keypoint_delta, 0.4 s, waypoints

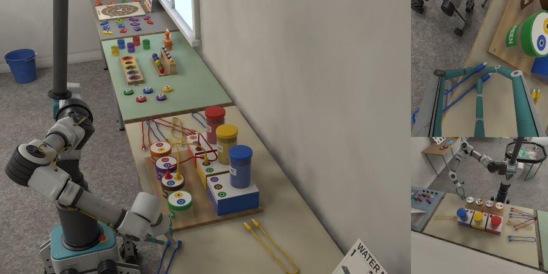R -169 1189 1191, 13 90 42, 96 -22 17, 27, tips 0 -20 200, 17 10 200, -17 10 199. Base. Camera 1224, -2 54 84, 100 3 0

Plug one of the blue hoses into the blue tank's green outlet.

R497521506495500499504498500t500500500i501500500m500500500 B500500500
